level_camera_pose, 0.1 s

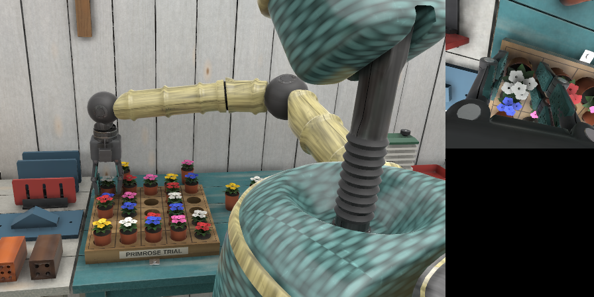R -301 561 1096, -1 100 0, 98 1 18, 46. Base. Camera 1475, 2 37 93, 100 -5 0
R425640524499600500598501518046 B500500500

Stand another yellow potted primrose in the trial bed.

R425639524499600500598500518053
